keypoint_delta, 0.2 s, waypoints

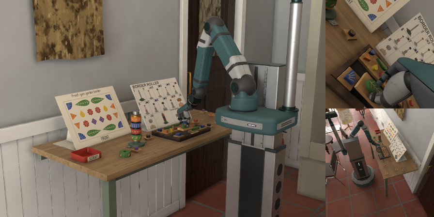R 125 597 2185, 13 98 13, -73 0 69, 9, tips 15 30 124, 15 63 125, 7 45 65. Base. Camera 674, 0 23 97, 100 0 0

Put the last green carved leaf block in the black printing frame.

R512500509495500506509500494t501508498i501492498m500500500 B500500500
